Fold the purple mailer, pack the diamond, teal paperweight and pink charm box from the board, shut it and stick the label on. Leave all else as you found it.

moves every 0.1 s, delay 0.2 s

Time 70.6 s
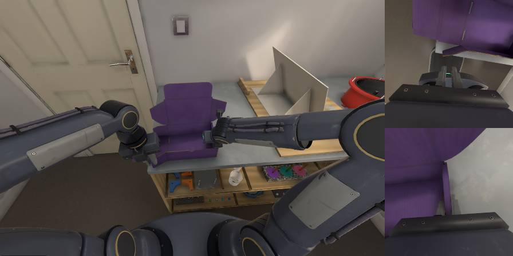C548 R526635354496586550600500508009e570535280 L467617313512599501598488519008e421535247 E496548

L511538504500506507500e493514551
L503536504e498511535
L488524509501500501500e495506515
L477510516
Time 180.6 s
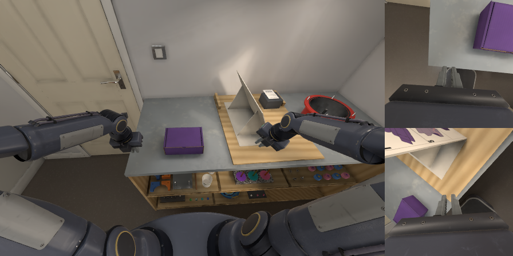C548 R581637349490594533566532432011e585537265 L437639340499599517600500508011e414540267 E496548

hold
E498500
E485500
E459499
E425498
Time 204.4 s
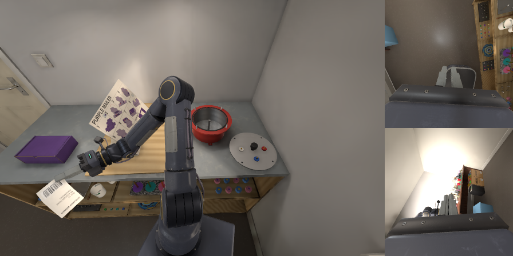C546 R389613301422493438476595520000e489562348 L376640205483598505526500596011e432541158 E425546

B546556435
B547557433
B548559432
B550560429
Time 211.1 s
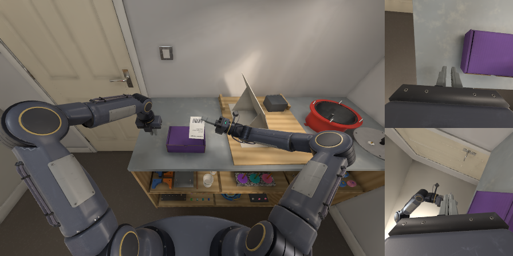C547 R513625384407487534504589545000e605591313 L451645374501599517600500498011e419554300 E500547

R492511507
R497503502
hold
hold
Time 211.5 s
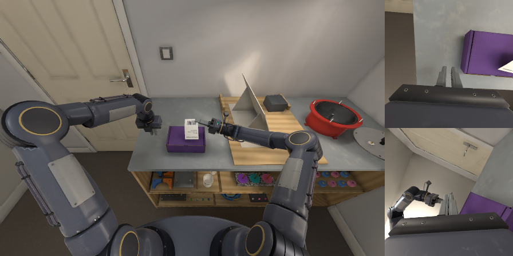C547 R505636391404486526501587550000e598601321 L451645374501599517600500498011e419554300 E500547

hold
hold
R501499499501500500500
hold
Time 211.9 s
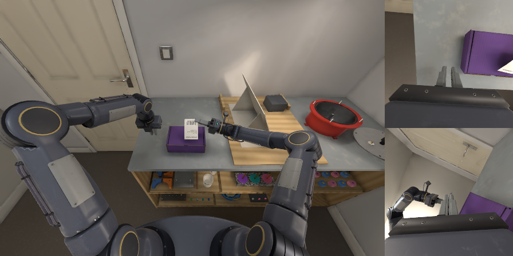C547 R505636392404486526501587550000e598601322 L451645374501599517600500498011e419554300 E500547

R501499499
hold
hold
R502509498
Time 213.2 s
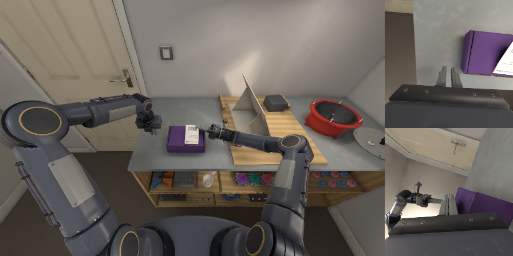C547 R507651393405490528501593536000e596609324 L451645374501599517600500498011e419554300 E500547

hold
hold
L510501499500501500525
L522503499499501500500
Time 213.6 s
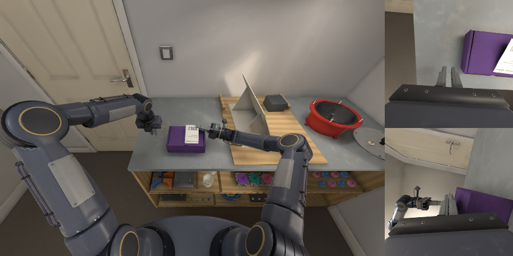C547 R507651394405493529501596528000e595608324 L451645374501599517600500498011e419554300 E500547

L536506499498500501500e515508518
L544507499497500501500
L549508499497500500500
L551508500497500500500
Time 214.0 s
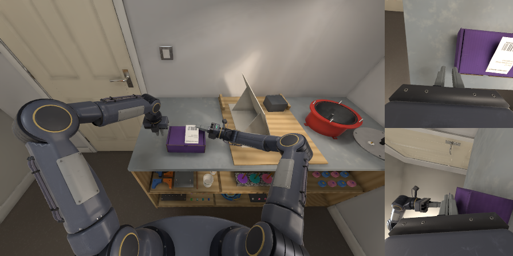C547 R507651394405493529501596528000e595608324 L461647374500599515600500498023e422555303 E500547

L550508499497500500500
L552509499497500500500
L549508499498500500500
L547509499498501499500
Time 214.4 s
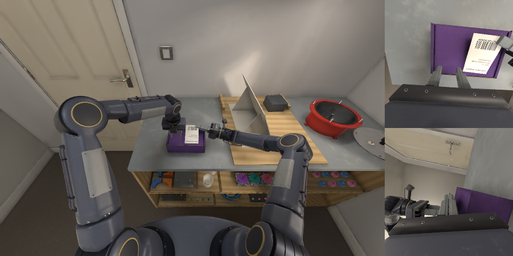C547 R506651394405493529501596528000e595608324 L482650374500599510600500498036e434559312 E500547

L534513498498501499500
L521518499e514517513
L508519499
L502517499
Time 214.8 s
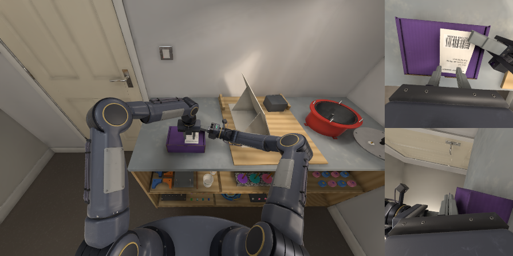C547 R506651394405493529501596528000e594608324 L498655374500600507600500497036e446564319 E500547

L499510499
L499504499500500500500
hold
hold
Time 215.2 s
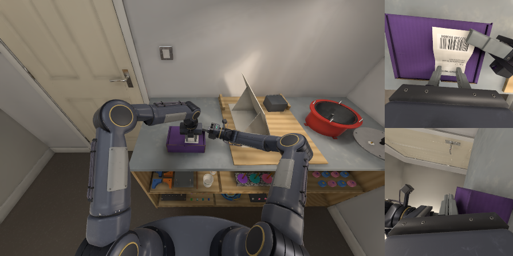C547 R506651394405493529501596528000e595607324 L500660375500600507600500497036e448568322 E500547

R500498500500500501513
hold
L499504498
hold
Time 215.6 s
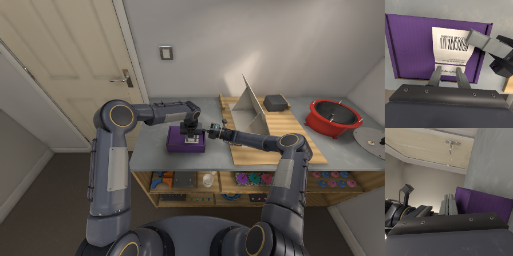C547 R506651394405492529501596528000e595608324 L500660375500600507600500497036e448568322 E500547

hold
hold
R501500498500500499500
R508499496498500493500
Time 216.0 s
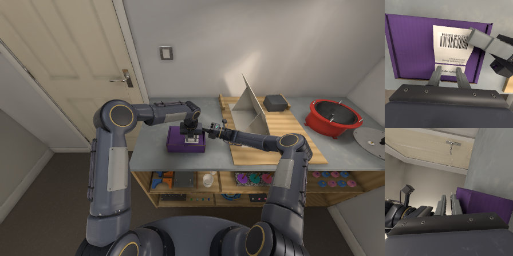C547 R506651395405492529500596528013e595608324 L500660375500600507600500497036e448568321 E500547

R516498493496500487500
R520496485496500486500
R518497476496500488500
R517495464497500491500
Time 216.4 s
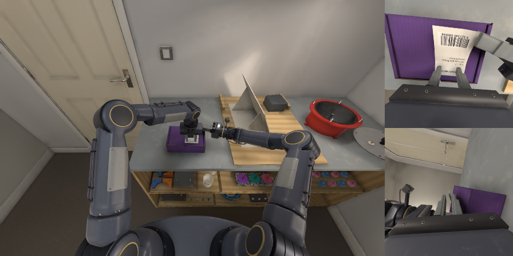C547 R511651393404504529511596525013e596601323 L500660375500600507600500497036e448568321 E500547

R516493454498500493500
R518490450499500494500
R520489453498499494500e513464469 L499502499
R518490462498499495500e506469475 L499494503
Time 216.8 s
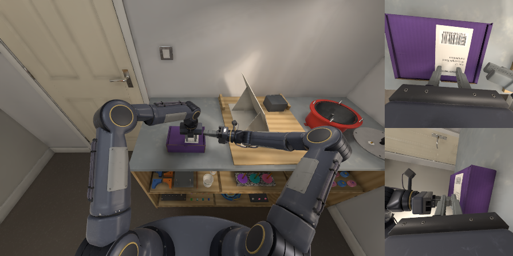C547 R517649380406516529522595521013e603587314 L500660375500600507600500497036e448568321 E500547

R512492473499499497500 L499486509
R505496486 L500488518
R502498494500500499500 L500497524
L500509519
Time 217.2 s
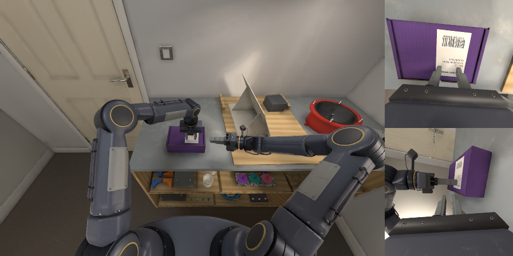C547 R525645364407523528529594519013e607575302 L500657377500600507600500497036e448568322 E500547

R499499499 L499513509
L499510501
hold
hold
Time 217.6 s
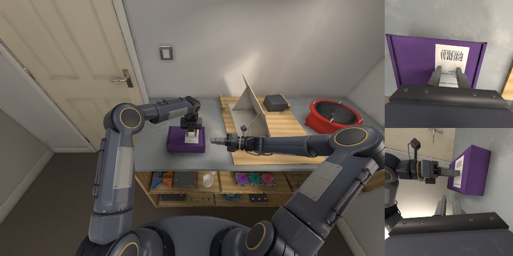C547 R525645363407524529530594519013e607573301 L500660384500600507600500497036e451573325 E500547

L499503500
L499495503
L499487509
L499488519
L500496524
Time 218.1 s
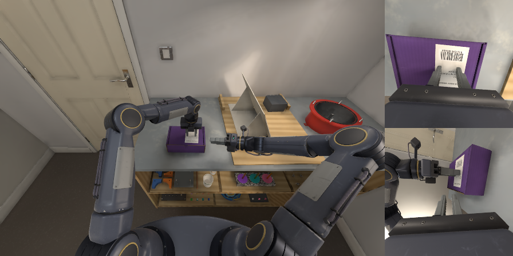C547 R525645363407523529530594519013e607573301 L500659385500600507600500497036e451574325 E500547

L500508518
L500513508
L499510502
L499503500
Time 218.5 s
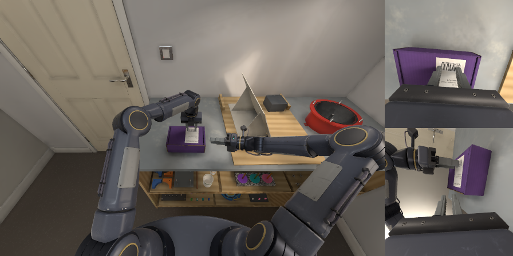C547 R525645363407523529530594519013e607573301 L500657392500600507600500497036e455579327 E500547

L498498500
L498493499
L499492499
hold
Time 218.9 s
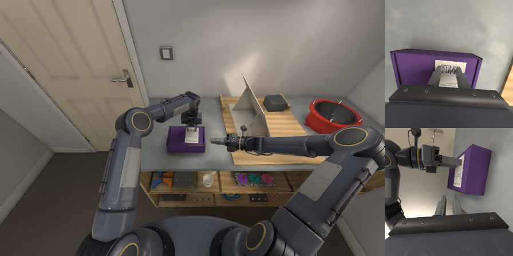C547 R525645363407523529530594519013e607574302 L501659393500600507600500497036e456580328 E500547

hold
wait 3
L498499499
R498500499
hold
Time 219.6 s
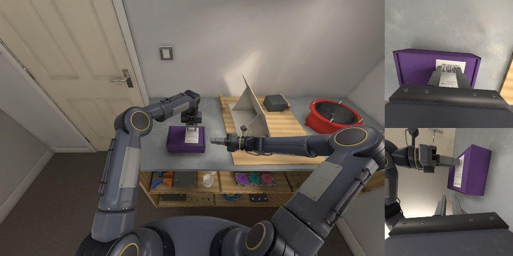C547 R525645363407523529529594519013e607573301 L501657393500600507600500497036e455579327 E500547

L499500499
hold
hold
R499489491500500500540 L498488498500500500534
R499478483500500500540 L494477496e493491496
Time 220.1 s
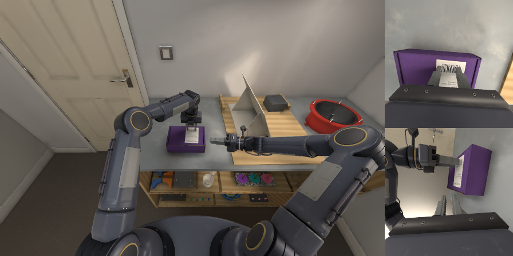C547 R525646363407523529529594519013e607574301 L500657393500600507600500497036e455579327 E500547

R499474479500500500540 L479473489501500500500e478481490
R498477482500499500540 L463478482502500500500
R498486489500499500540 L453481479502499500500
R498494496 L453482478502500500500
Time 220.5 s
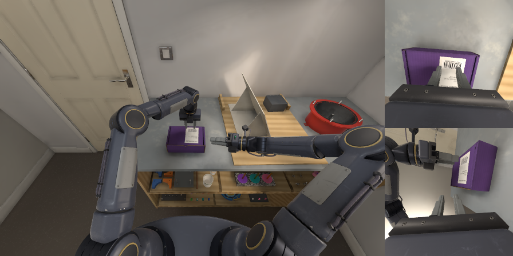C547 R525639358407523529530594519030e606567296 L497651392500600507600500497041e451575325 E500547

L453483478502500500500
L452482477502500500500
L453482477502500500500
L457484479e470483471
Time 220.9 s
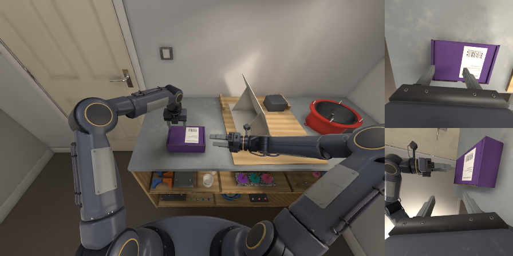C547 R525635356407523528529594519070e606564293 L478643383500599511600500497070e435562315 E500547

L465487483501500500500
L474491487501500500500
L488495493
L495497497
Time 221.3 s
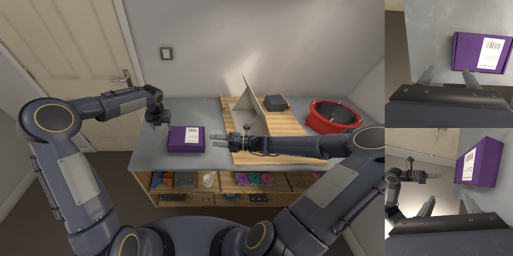C547 R525636356407523528529594519070e606564293 L461637375500599514600500497070e423554303 E500547

hold
hold
hold
L500500499
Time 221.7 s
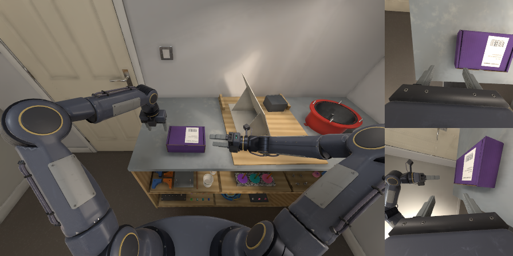C547 R525636356407523528529594519070e606564293 L458636373500599514600500497070e422552300 E500547

hold
hold
hold
hold
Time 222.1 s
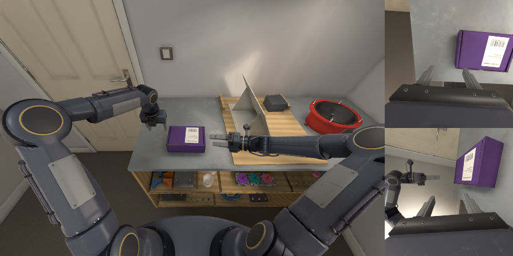C547 R525636356407523528529594519070e606564293 L458636374500599514600500497070e422552300 E500547

hold
hold
hold
hold
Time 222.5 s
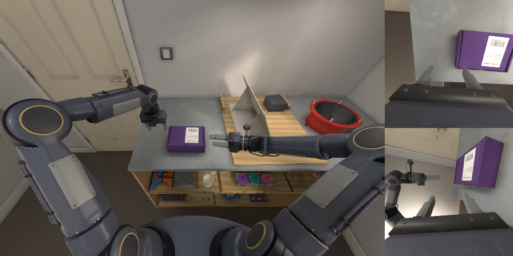C547 R525636356407523528529594519070e606564293 L458636374500599514600500497070e422552300 E500547

done
